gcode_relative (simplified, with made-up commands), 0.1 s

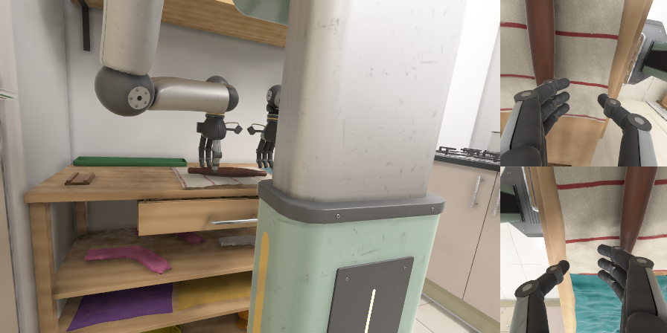R 412 -138 862, 1 1 -100, 100 8 1, 43, tips 0 -31 145, 23 30 146, 0 30 146, -23 30 146. L 412 70 862, 4 0 -100, -100 -8 -4, 43, tips 0 31 145, 23 -30 147, 0 -29 146, -23 -30 147. Base. Camera -362 238 1014, 92 -36 -19, -35 -93 8

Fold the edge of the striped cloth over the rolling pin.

T1 G91 G1 X-0.4 Y3.9 Z-0.8 A0.0 B0.0 C0.0 S44.0
T2 G91 G1 X-4.7 Y4.9 Z-0.2 A0.2 B0.6 C-0.1 S43.2
